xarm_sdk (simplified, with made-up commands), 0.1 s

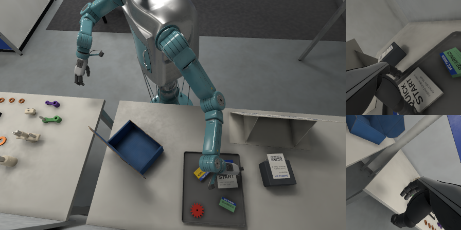R 474 -101 957, 19 -16 -97, 76 65 5, 52, tips 15 13 124, 22 80 125, 4 80 126. L 68 741 851, -2 1 -100, 89 -46 -2, 96, tips 15 12 123, 21 -105 125, 4 -106 126. Base. Camera 332 747 1791, -19 -40 -90, -86 51 -5
right.set_servo_cartesian([474.1, -100.8, 957.1, 177.2, 14.2, 130.2])
right.set_gripper_position(464)
right.move_thumb(14.9, 13.0, 124.0)
right.move_index(21.7, 80.3, 125.3)
right.move_middle(4.3, 80.3, 125.6)
left.set_servo_cartesian([67.6, 741.4, 851.1, -178.6, 0.1, 62.4])
left.set_gripper_position(850)
left.move_thumb(15.2, 11.9, 122.9)
left.move_index(21.2, -104.8, 124.6)
left.move_middle(3.8, -105.9, 125.6)
base.move(0.0, 0.0, 0.0)

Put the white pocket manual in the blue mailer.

right.set_servo_cartesian([473.9, -101.0, 957.3, 177.2, 14.2, 130.2])
right.set_gripper_position(463)
right.move_thumb(14.8, 13.7, 123.9)
right.move_index(21.6, 80.5, 125.3)
right.move_middle(4.3, 79.7, 125.1)
left.set_servo_cartesian([67.6, 741.4, 836.1, -178.7, -0.1, 62.3])
left.move_thumb(15.3, 12.0, 123.3)
left.move_index(21.3, -106.2, 123.6)
left.move_middle(3.8, -106.0, 125.6)
base.move(-0.1, -0.1, 0.0)
